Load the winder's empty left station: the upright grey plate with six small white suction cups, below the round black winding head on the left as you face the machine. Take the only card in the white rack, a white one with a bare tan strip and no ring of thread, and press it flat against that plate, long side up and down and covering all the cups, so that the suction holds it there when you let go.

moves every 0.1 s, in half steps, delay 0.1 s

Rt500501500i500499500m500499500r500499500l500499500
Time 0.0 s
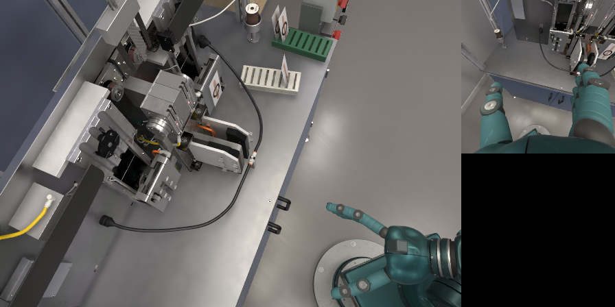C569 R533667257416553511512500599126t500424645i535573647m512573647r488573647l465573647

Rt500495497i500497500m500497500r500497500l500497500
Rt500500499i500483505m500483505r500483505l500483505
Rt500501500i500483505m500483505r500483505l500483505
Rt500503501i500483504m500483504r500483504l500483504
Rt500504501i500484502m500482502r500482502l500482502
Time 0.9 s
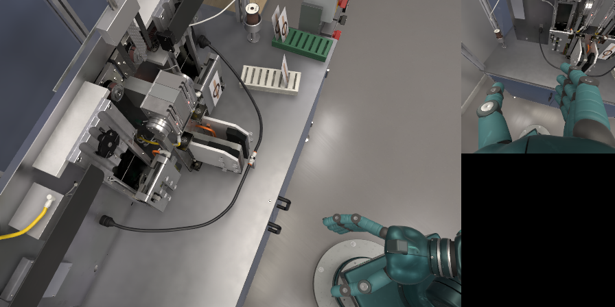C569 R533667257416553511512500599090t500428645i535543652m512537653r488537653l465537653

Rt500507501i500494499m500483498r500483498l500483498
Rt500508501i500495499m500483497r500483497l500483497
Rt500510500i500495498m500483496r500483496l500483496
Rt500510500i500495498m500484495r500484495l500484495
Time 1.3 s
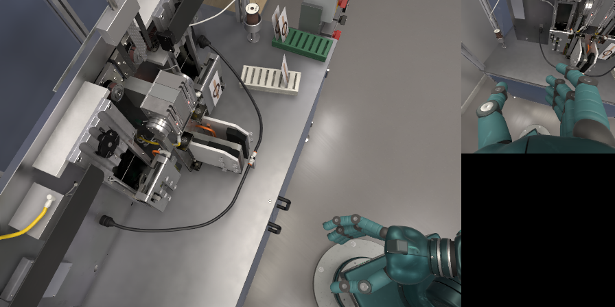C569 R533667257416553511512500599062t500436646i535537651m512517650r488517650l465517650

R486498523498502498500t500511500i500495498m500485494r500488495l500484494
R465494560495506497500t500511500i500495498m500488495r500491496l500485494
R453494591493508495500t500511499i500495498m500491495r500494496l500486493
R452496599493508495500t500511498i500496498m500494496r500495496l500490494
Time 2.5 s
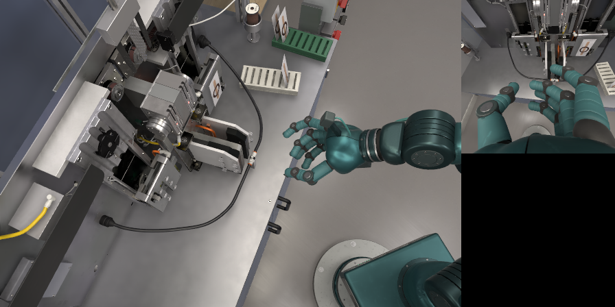C569 R515671312422560515528513595023t500455644i535528647m512493635r488501642l465488631

R497532607494508499500l500498495
R503536606494508499500l500498495
R506538605494508499500l500498495
R512540604492508500500l500498495
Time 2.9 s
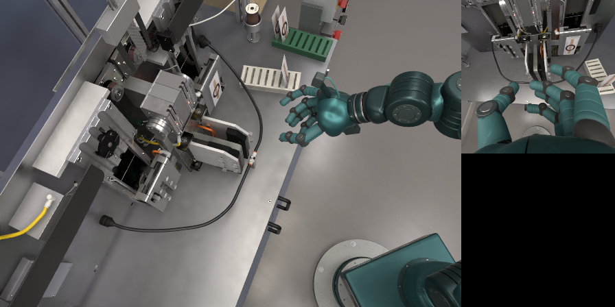C569 R515678334423562516533517593023t500455644i535528647m512493635r488501642l465485625

R516544603492510502500l500498495
R520546600494510501500
R523548595494508501500
R527550595494508501500
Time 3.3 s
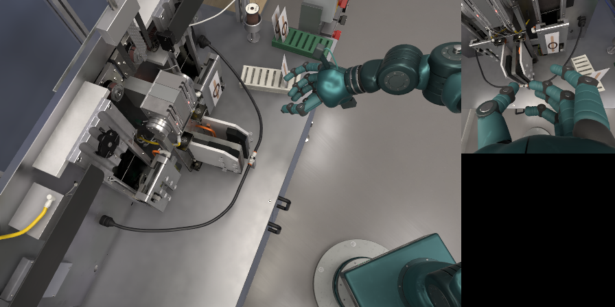C569 R519688355424562517538523590023t500455644i535528647m512493635r488501642l465483620

R533554593492508502500l500500499
R536554589492508502500
R539558586492508502500
R541560584494508501500
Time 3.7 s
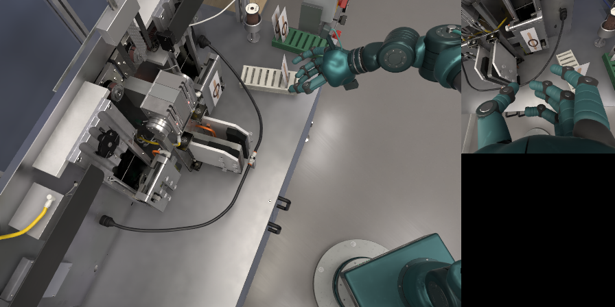C569 R527699374424563517543528586023t500455644i535528647m512493635r488501642l465483619

R544562579495508503500
R543564575495508503500
R536566566494506501500
R525570556494506501500
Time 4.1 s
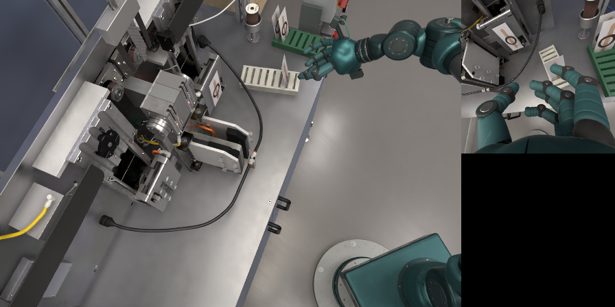C569 R535712390424563518546532582023t500455644i535528647m512493635r488501642l465483619

R510572541
R495572527
R485572517500502500500
R483568507
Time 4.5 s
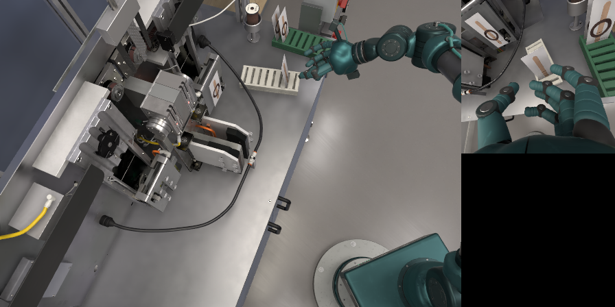C569 R535728396424562519548534581023t500455644i535528647m512493635r488501642l465483619

R488548502
R494524501
hold
hold
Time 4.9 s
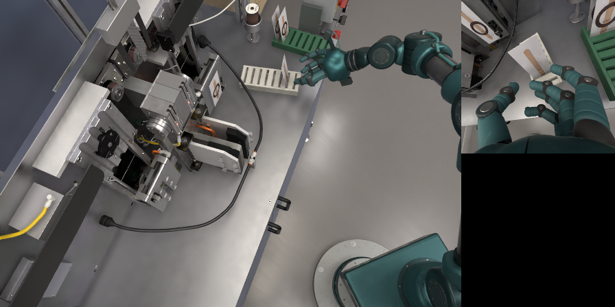C569 R533734397424562519548534581023t500455644i535528647m512493635r488501642l465483619

R498502500
R487512505
R474526511500502500500
R466532513
R468528512500502500500
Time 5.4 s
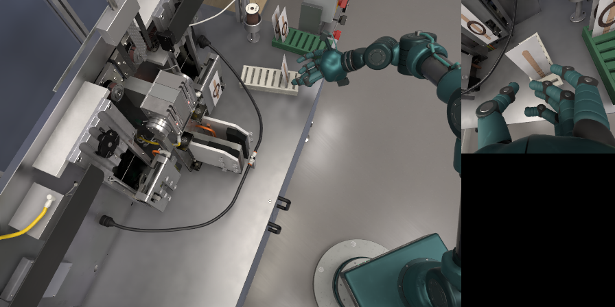C569 R530737398424562519549534580023t500455644i535528647m512493635r488501642l465483619

R472522512
R475514507
R481508506
R484506503
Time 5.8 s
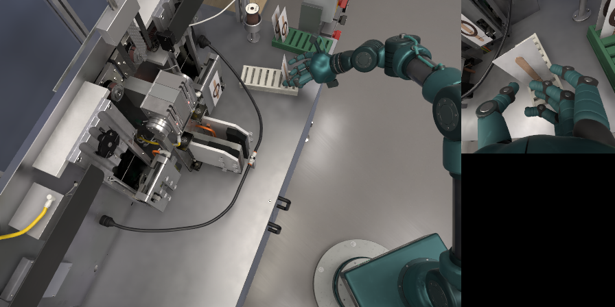C569 R524741400424562520549534580023t500455644i535528647m512493635r488501642l465483619

hold
R498500500
hold
hold
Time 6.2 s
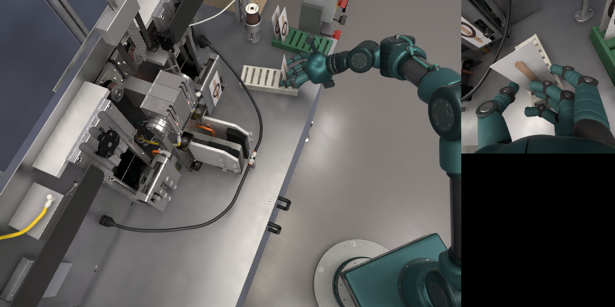C569 R523742401424562520549534580022t500457644i535527647m512493635r488501642l465483619

Rt500503500i500499500
hold
hold
hold
Ri500499500
hold
hold
hold
Ri500499500
hold
hold
hold
Ri500499500
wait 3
Ri500499500
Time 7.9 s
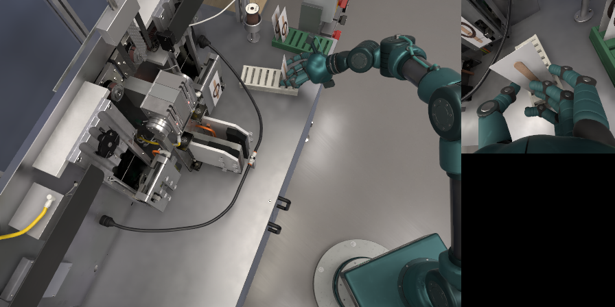C569 R523742401424562520549534580021t500458644i535525647m512493635r488501642l465483619

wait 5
R500498500
R498488500
R496474501
R494466501
R496464501
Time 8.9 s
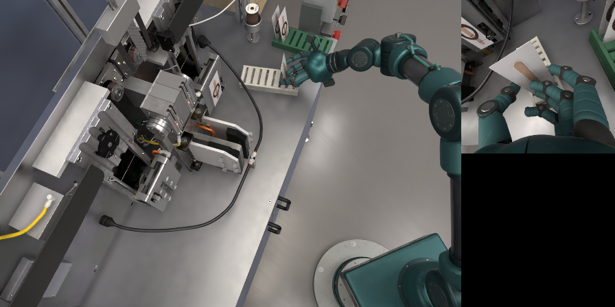C569 R522738401424562520549534580021t500458644i535525647m512493635r488501642l465483619

R498458500
R500450500
R502444500
R502444500
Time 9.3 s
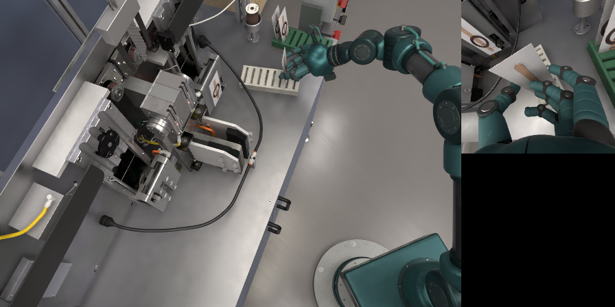C569 R522729401425563520549534580021t500458644i535525647m512493635r488501642l465483619

R502462500
hold
hold
hold
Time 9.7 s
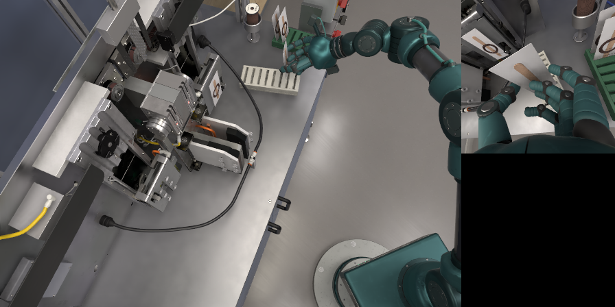C569 R522723401425563520549534580021t500458644i535525647m512493635r488501642l465483619

hold
R494484458500502500500
R486468417500504498500
R481456394500506498500
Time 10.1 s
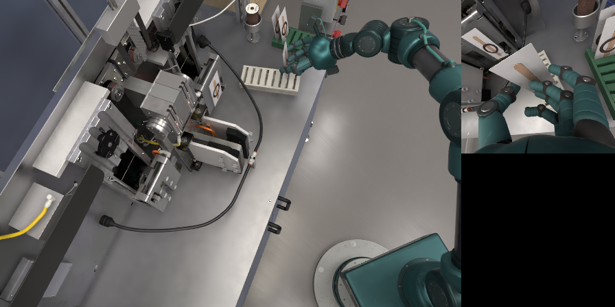C569 R521721395425562520550534580021t500458644i535525647m512493635r488501642l465483619

R483464395500506498500
R481464396500506498500
R477464394
R474470397498504498500
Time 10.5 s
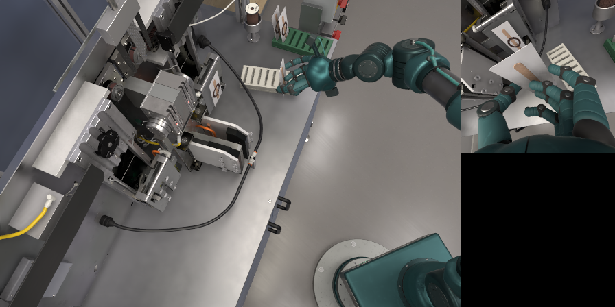C569 R517713374426563524554534577021t500458644i535525647m512493635r488501642l465483619

R470478398497506496500
R463484397499506496500
R459490398500506498500
R455492397500506498500
